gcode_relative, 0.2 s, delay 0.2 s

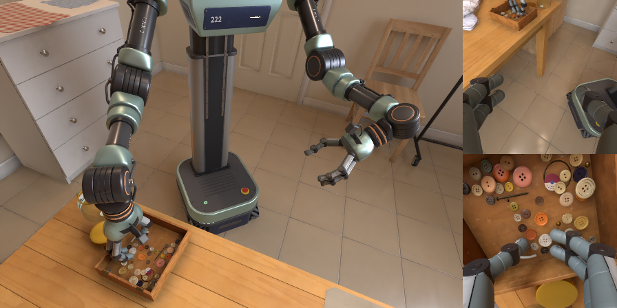R 569 -451 20, 1 1 -100, 50 -87 0, 26, tips 0 -23 145, 12 21 146, -12 21 146. L 585 58 152, -20 -78 -59, -96 27 -2, 92, tips 0 55 145, 12 -54 146, -12 -54 146. Camera 937 -386 639, -66 33 -68, 39 92 6

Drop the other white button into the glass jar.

T1 G91 G1 X0.0 Y0.0 Z0.0 A0.0 B0.0 C0.0 S3.6
T1 M100 (thumb) 0.0 1.6 0.1
T1 M100 (index) 0.0 -3.3 0.0
T1 M100 (middle) 0.0 -2.8 0.0
T2 G91 G1 X0.0 Y0.0 Z0.0 A0.0 B0.0 C0.0 S92.8
